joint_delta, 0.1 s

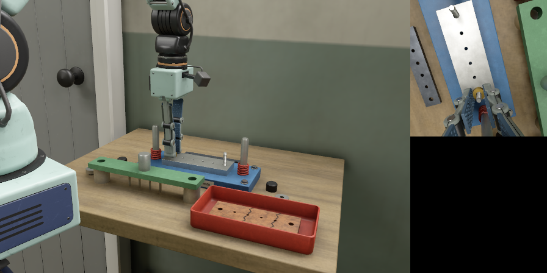R joints -5 27 4 119 -4 34 83, 444 60 63, 1 0 -100, -95 -31 -1, 18. Torso joints 382. Base. Camera -134 -499 355, 74 59 -31, 63 -77 3

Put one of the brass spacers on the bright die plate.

R500501500501500499500518
